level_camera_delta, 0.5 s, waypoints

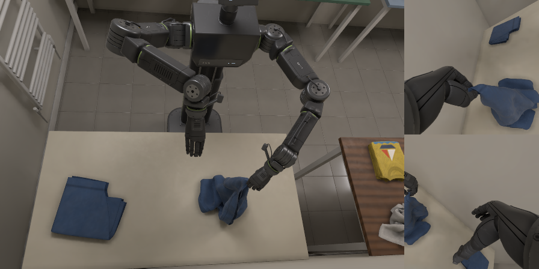R 90 858 360, 0 100 0, 7 0 -100, 81, tips 13 -10 103, 18 89 104, 3 90 105, -11 90 102, -24 88 86. L 345 1098 285, 0 100 0, 74 0 67, 0, tips 15 -41 101, 14 -53 106, 4 -43 103, -10 -42 102, -23 -44 92. Base. Camera 1445, 11 91 41, 99 -12 0

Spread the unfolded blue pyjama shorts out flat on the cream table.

R500500500500500500500 L575554522500483500500t501480488i503522491m500505497r500499500l500499500 B500500500
